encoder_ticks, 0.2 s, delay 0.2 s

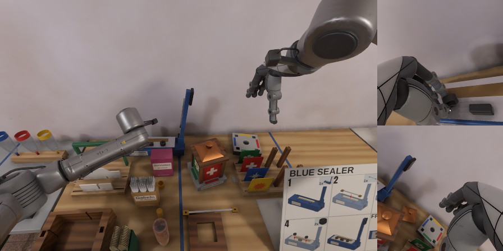R joints 68 75 -31 123 -103 97 -121, 509 -238 410, 0 0 -100, 100 0 0, 104, tips 9 -10 133, 25 112 135, 7 113 135, -11 113 131. L joints 50 35 -57 93 23 -88 85, 728 175 91, 0 0 -100, -91 -42 0, 1, tips 18 -44 133, 27 -68 136, 6 -55 133, -11 -46 60. Torso joints 761. Base. Head -6 40. Camera 140 -9 669, 76 -7 -65, -10 -100 0
2826,2897,1700,3444,880,3157,667,104,9,-10,133,25,112,135,7,113,135,-11,113,131,2617,2442,1394,3101,2312,1051,3015,1,18,-44,133,27,-68,136,6,-55,133,-11,-46,60,761,0,0,2048,1984,2505

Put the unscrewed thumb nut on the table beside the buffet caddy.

2826,2898,1700,3444,880,3157,667,104,9,-10,133,25,112,135,7,113,135,-11,113,131,2621,2449,1400,3118,2320,1043,3004,0,17,-45,132,25,-62,134,7,-59,134,-11,-46,62,761,0,0,2048,1984,2505
